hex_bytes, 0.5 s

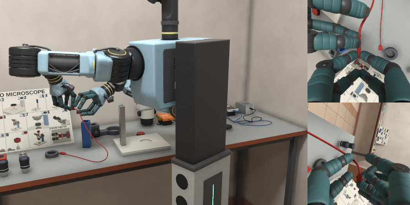R -321 374 1342, -70 40 -59, -23 -91 -34, 19, tips 19 -16 131, 19 18 131, -19 18 131, -19 -18 131. L -380 367 1369, 18 90 39, -53 42 -74, 0, tips 19 8 131, 19 -8 131, -19 -4 131, -19 7 130. Base. Camera 607, 0 25 97, 100 1 0

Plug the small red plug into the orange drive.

7E9801823800800800FFF8008728028007A78008007A7800800859800800800800800800800FEE800800800800800800800800800800800800800800800
